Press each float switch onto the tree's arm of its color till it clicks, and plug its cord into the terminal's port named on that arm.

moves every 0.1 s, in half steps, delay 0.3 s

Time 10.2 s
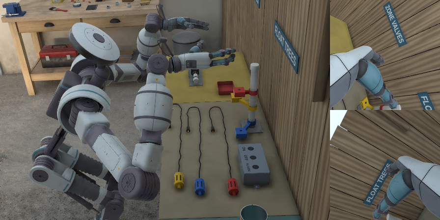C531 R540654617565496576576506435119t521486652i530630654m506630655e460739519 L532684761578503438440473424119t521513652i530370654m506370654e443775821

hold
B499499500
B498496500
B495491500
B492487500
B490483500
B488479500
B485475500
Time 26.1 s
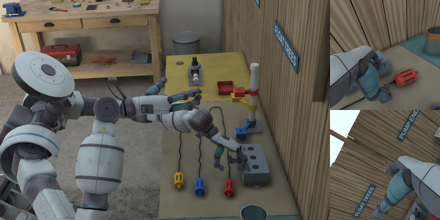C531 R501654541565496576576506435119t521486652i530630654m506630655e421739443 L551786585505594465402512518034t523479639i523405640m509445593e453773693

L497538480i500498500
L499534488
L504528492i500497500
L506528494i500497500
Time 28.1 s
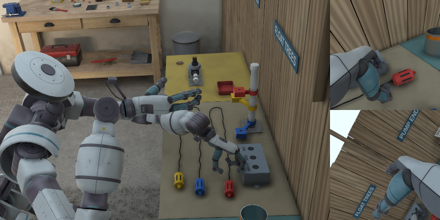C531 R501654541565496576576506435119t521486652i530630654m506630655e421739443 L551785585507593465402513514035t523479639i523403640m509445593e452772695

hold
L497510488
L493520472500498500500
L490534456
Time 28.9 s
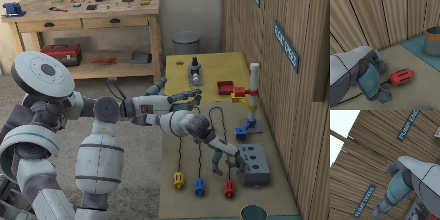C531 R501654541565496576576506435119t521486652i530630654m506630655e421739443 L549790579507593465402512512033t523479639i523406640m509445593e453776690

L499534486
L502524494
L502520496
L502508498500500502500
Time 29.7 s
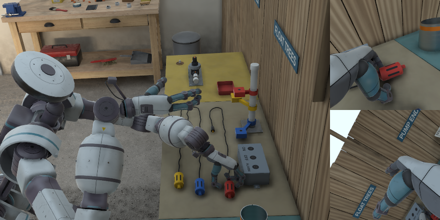C531 R501654541565496576576506435119t521486652i530630654m506630655e421739443 L548798573507593465401512512034t523479638i524404640m509445593e452780686

L502492500
L502476502i500501500
L503456514i499501499
L503446528e507472522
L506452542e503470530
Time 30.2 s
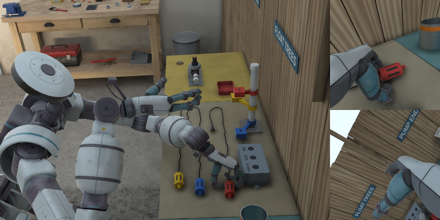C531 R501655541565496576576506435119t521486652i530630654m506630655e421739443 L548796573507593465401512512034t523479638i524404640m509445593e453779686

L508462548
L508472544i500500501
L506482536
L503490520
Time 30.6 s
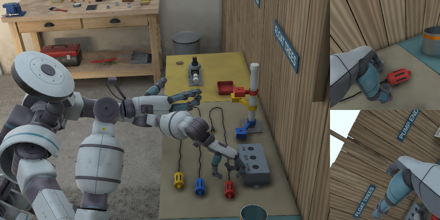C531 R501654541565496576576506435119t521486652i530630654m506630655e421739443 L550786582507593465401512512034t523479639i523405639m509445593e453774691

hold
hold
hold
L497512486
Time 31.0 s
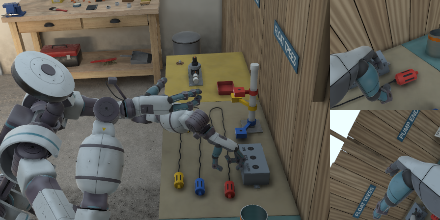C531 R501654541565496576576506435119t521486652i530630654m506630655e421739443 L550784586507593465401512512034t523479639i523405640m509445593e453772694

L495522472500498500500
L494534458
L494540450
L494542456e503518472
L494538468i500498500e501514480
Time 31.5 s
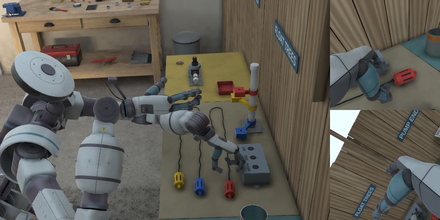C531 R501654541565496576576506435119t521486652i530630654m506630655e421739443 L550787582507593465401512511034t523479639i523405640m509445593e453775691

L499534480e499512486
L499530488
L500522494500498500500
L500516494
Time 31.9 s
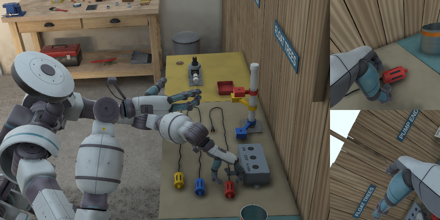C531 R501654541565496576576506435119t521486652i530630654m506630655e421739443 L548795574508593465401512511034t523479639i524405640m509445593e453778686

hold
hold
hold
L500494498
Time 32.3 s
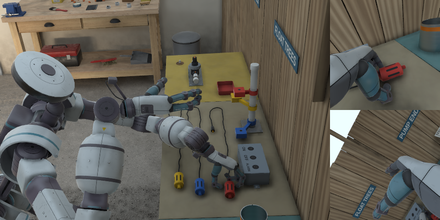C531 R501654541565496576576506435119t521486652i530630654m506630655e421739443 L548798573508593465401512510034t523479638i524404640m509445593e452780685

L500478500
L502458510
L505446526
L506450542e503470530
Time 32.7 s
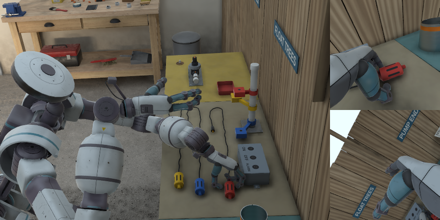C531 R501655541565496576576506435119t521486652i530630654m506630655e421739443 L548798572507594465401512510034t523479638i524404640m509445593e453779685

L506462548e500474536
L508472546
L506482536
L503490520
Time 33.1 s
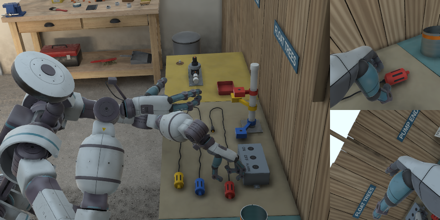C531 R501654541565496576576506435119t521486652i530630654m506630655e421739443 L549788579508594465401512510034t523479638i524404640m509445593e454774690

L500496506
hold
hold
L499510488
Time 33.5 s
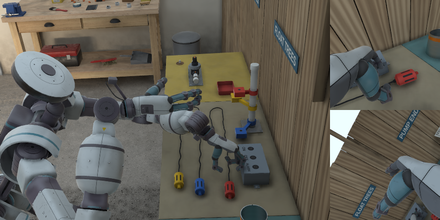C531 R501654541565496576576506435119t521486652i530630654m506630655e421739443 L550784585508593465401512510034t523479638i524404640m509445593e453773694

L499522474
L496534458
L496540450
L496544458
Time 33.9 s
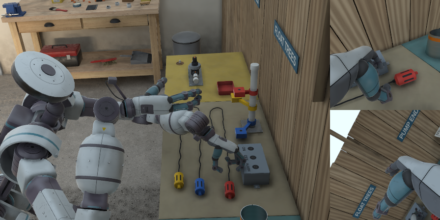C531 R501654541565496576576506435119t521486652i530630654m506630655e421739443 L550786582508593465401512510034t523479638i524404640m509445593e453774692

L500540468500498500500e501514478
L501536480
L501528488
L498520492
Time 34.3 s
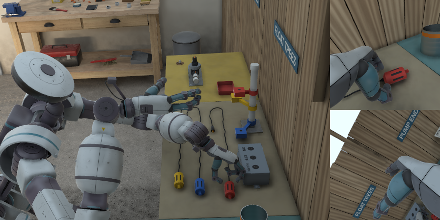C531 R501654541565496576576506435119t521486652i530630654m506630655e421739443 L549794574509593465401513510034t523479638i524405640m509445593e453778686

L498514494
hold
hold
hold
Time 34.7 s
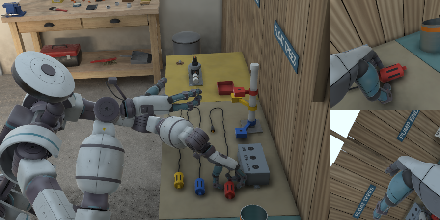C531 R501654541565496576576506435119t521486652i530630654m506630655e421739443 L549798572508593465401512510033t523478638i524404640m509445593e453780684

Lt501499497i500502497
Lt501496496i501505495
Li501505496
Lt500497498i501504498
Lt500498499i500504499
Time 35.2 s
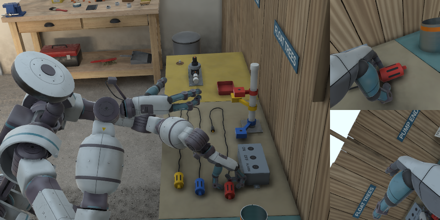C531 R501654541565496576576506435119t521486652i530630654m506630655e421739443 L549799572508593465401512510030t524477635i524407637m509445592e453780684

Li500505500
Lt500498500i500505500
Lt500495500i500505500
Lt500497499i500502499
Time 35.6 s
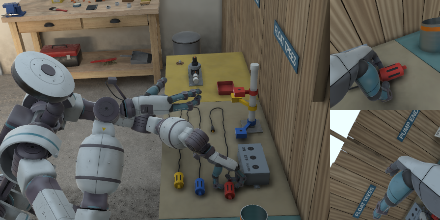C531 R501654541565496576576506435119t521486652i530630654m506630655e421739443 L549799572508593465401512510024t524474633i525413635m509445592e453780684

Lt501491498i501508497m500500497
Lt502486495i503514494m500500496
Lt502484495i503515494
L500498500502500500500t502483495i503516494m500500496
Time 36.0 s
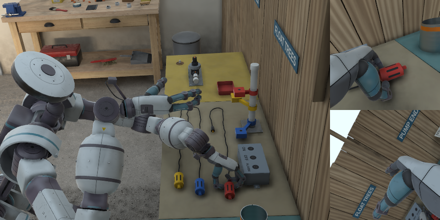C531 R501654541565496576576506435119t521486652i530630654m506630655e421739443 L549799572508593465401512510021t524472633i525415635m509445592e453780684

L496476500506504496500m500500496
L490448502510508492500m500500496
L489418519517514485500m500500496e517448525
L492406538523516481500e516434539
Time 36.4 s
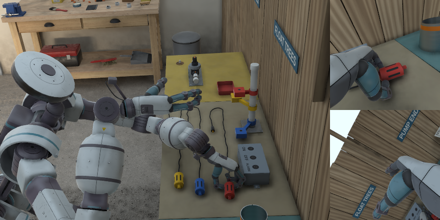C531 R501655541565496576576506435119t521486652i530630654m506630655e421739443 L548796572509594468402514512019t524470633i526416635m509445586e453779684

L499408564525518481500m500500496e509432556
L506422580525518481500e497440564
L512434592525518481500m500499497e489446571
L515438595523518481500e483448573
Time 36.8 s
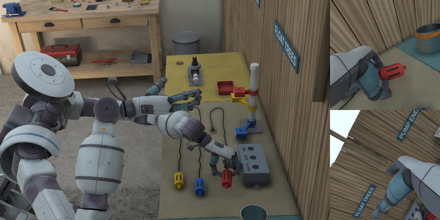C531 R501654541565496576576506435119t521486652i530630654m506630655e421739443 L548778582519596482406524526019t524470633i526415635m509445581e456767692

L513442596523518483500e479452571
L515438595523516483500e477452567
L512438594523516481500e473452565
L513442596523516481500e469454566
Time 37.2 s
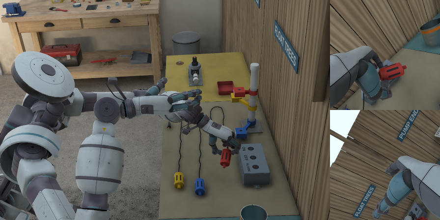C531 R501655541565496576576506435119t521486652i530630654m506630655e421739443 L550767600530595494414530540020t524470633i526415635m509444579e453757707

L513442596523518481500
L513442596523518483500
L515440595523516483500
L515442595523516481500
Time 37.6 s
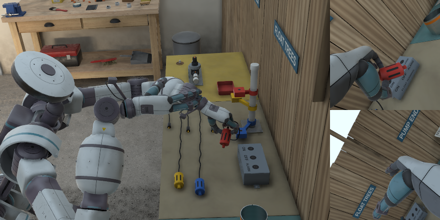C531 R501654541565496576576506435119t521486652i530630654m506630655e421739443 L553754620543590505424533556020t524470633i526415635m509444579e446747720

L513442596523518481500e458460554
L513442596523518481500e456462552
L513440596523516481500e456466548
L513444596523516481500e460468542
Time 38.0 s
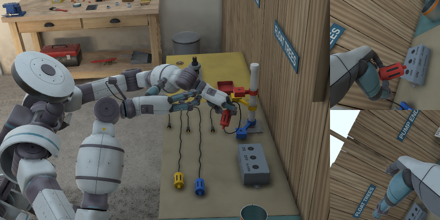C531 R501655541565496576576506435119t521486652i530630654m506630655e421739443 L557742640557581514437532571020t524470633i526415635m509444579e438739732

L515442597523516481500e456468542
L515444597523516481500
L515442597525518481500
L517448595525518481500
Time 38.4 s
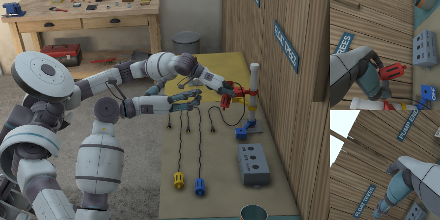C531 R501655541565496576576506435119t521486652i530630654m506630655e421739443 L560729661569569519450527583020t524470633i526415635m509444579e429732741

L528458585525518479500
L541476568527518479500
L552496548527518481500
L555508529523516481500
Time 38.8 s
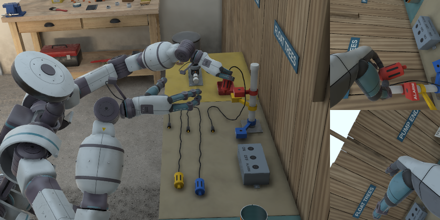C531 R501654541565496576576506435119t521486652i530630654m506630655e421739443 L564717680581555521465517592020t524470633i526415635m509444579e422729747

L551516514519512483500e519510485
L542516506515510487500
L532514502512508489500
L524510501508506494500
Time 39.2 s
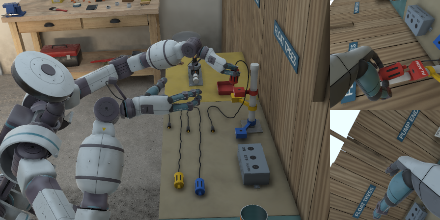C531 R501655541565496576576506435119t521486652i530630654m506630655e421739443 L576718687590540518478505597020t524470633i526415635m509444579e426731744

L514508501506502496500
hold
hold
hold
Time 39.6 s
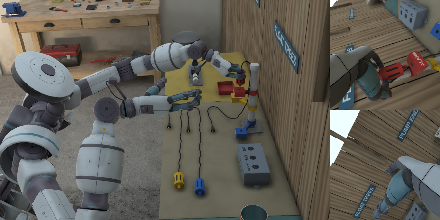C531 R501655541565496576576506435119t521486652i530630654m506630655e421739443 L581719688593534517482500598020t524470633i526415635m509444579e429732742

L496500500
L494504498500500498500
L490510498498500496500
L490512498
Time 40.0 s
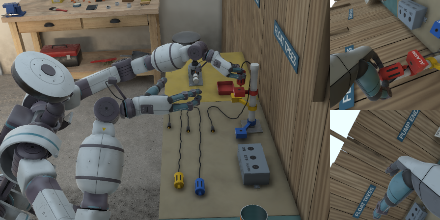C531 R501654541565496576576506435119t521486652i530630654m506630655e421739443 L581720688593534517482500598020t524470633i526415635m509444579e428732742

L494512500
L498510498
L500512498
L500510500
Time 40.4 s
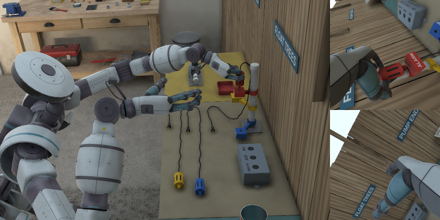C531 R501654541565496576576506435119t521486652i530630654m506630655e421739443 L579722688593532517482501598020t524470633i526415635m509444579e426734743

L500508500
L500508500
L500508500
L500506500
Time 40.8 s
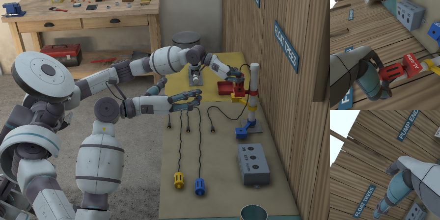C531 R501654541565496576576506435119t521486652i530630654m506630655e421739443 L579724688593532517482501598020t524470633i526415635m509444579e426735744

L500504500
hold
hold
hold
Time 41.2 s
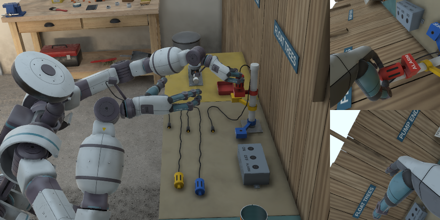C531 R501654541565496576576506435119t521486652i530630654m506630655e421739443 L579725688593532517482501598020t524470633i526415635m509444579e426736744

hold
L500502500t504476490i504523490
L500508502t504470486i505528486
L500512502t504469486i504529485
L500514502
L500514502
L500516504
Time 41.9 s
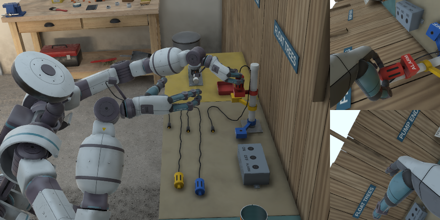C531 R501654541565496576576506435119t521486652i530630654m506630655e421739443 L579726688593532517482501598019t525469633i525416635m509444579e426736744

L500520506
L500522506
L502526506
L504528506
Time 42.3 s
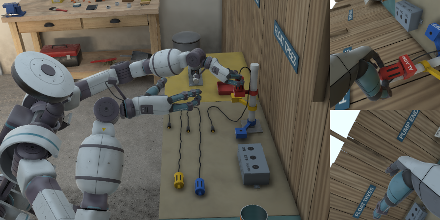C531 R501654541565496576576506435119t521486652i530630654m506630655e421739443 L579728688593532517482502598019t524469633i528415635m509444579e425738744

L502528506t504470486i504530484
hold
hold
L502524506
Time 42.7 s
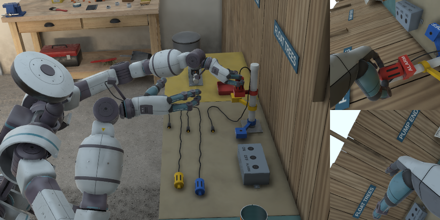C531 R501654540565496576576506435119t521486652i530630654m506630655e421739443 L579728688593532516482502598019t524469633i527415635m509444579e425738744

hold
L502506504500500500500
L502510504502500500500
L502510504
L500504504
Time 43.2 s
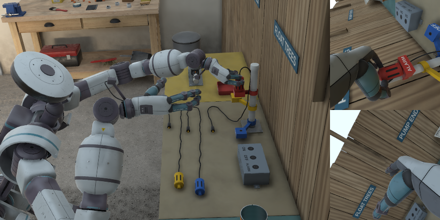C531 R501654541565496576576506435119t521486652i530630654m506630655e421739443 L579728688593532516482503598019t522469633i525415635m509444579e425738744

L500502502
hold
L500502502502500500500
hold
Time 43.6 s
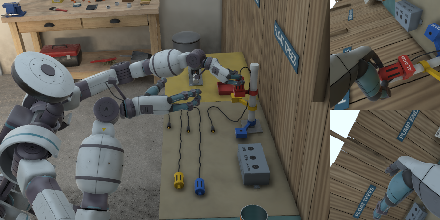C531 R501654541565496576576506435119t521486652i530630654m506630655e421739443 L579728688593532517482502598019t523469633i525415635m509444579e425738744

hold
L500500502
L500496502
hold
hold
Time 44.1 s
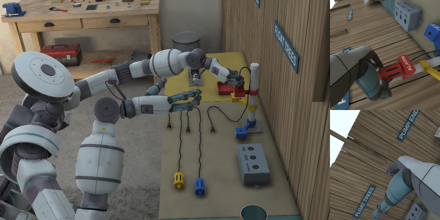C531 R501654541565496576576506435119t521486652i530630654m506630655e421739443 L579728688593532517482501598019t524469633i525415635m509444579e425738744

hold
L498496502t501484494i503517494
Lt499500500i500501500
L496496502t500501500i500501500
Li500501500
L496498500t500501499i500501499
L490498500t500501499i500501499
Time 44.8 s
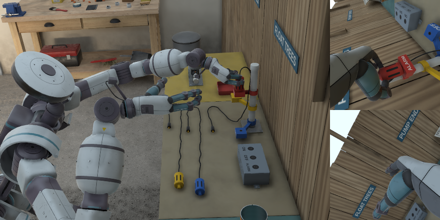C531 R501654541565496576576506435119t521486652i530630654m506630655e421739443 L579728688593532517482501598021t524470634i525413635m509444579e425738744

L474492497498500500500t500505499i500497499m500500501
L454488492496498502500t500509504i499493502m500501506
L423484490492494506500t499507505i498491505m500502509
L405484484488492511500i498495504m500502509e442482541
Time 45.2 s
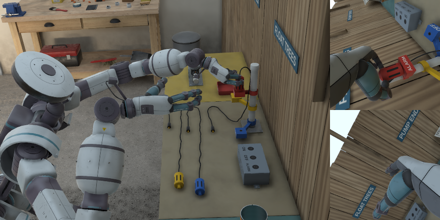C531 R501655541565496576576506435119t521486652i530630654m506630655e421739443 L577727688593532517482501598024t524472633i525412635m509444579e423737745

L415494490483488517500t499501502i499499502m500500507e448486535
L442510497477484521500i500501500m500499505e469492519
L470524501473480525500
L488528507473480525500t501500500
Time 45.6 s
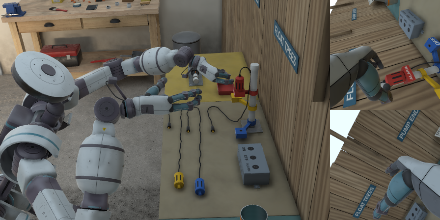C531 R501654541565496576576506435119t521486652i530630654m506630655e421739443 L560725686590539520475507597034t523479638i523404640m509446590e413735753

L494528508475480525500
L494528510475480523500
L492526510475480523500
L492528510475480523500
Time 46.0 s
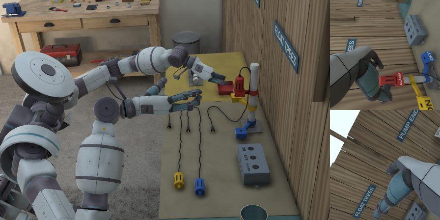C531 R501655541565496576576506435119t521486652i530630654m506630655e421739443 L555731687578559523459519589034t523479638i523405640m509445592e412735753

L494528508473480523500
L494530508473480523500
L494528510475480523500
L495528512475480523500
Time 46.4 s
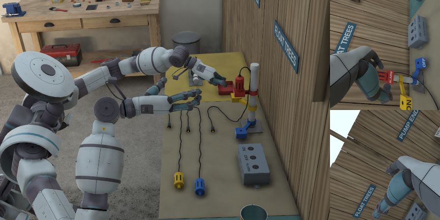C531 R501654541565496576576506435119t521486652i530630654m506630655e421739443 L553737689563575520443527578034t524479638i523405640m509445592e412736753

L495532512475480523500e504498498
L495536512475480523500
L493542512475480523500
L493548512475480523500
